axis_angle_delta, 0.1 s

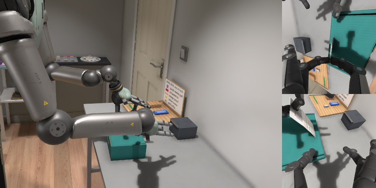R 572 -36 135, 32 68 -66, 95 -25 21, 76, tips 0 -47 145, 23 102 129, 0 46 146, -23 102 129. L 515 88 168, 49 0 -87, -87 0 -49, 0, tips 0 11 128, 23 -93 137, 0 -4 129, -23 -87 141. Base. Camera 252 -997 695, 25 90 -35, 97 -24 8

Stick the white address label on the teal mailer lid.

right position: 0.0 0.0 0.0; rotation: -0.25 -0.03 -0.97 0.1; thumb: 0.0 0.0 0.0; index: 0.0 0.0 0.0; middle: 0.0 0.0 0.0; ring: 0.0 0.0 0.0
left position: -1.4 0.0 -1.6; rotation: 0.61 -0.72 -0.33 0.1; gripper: 0.0; thumb: 0.0 -0.2 -0.1; index: 0.0 -0.1 0.0; middle: 0.0 0.2 -0.1; ring: 0.0 0.0 0.0
base: 0.0 0.0 0.0
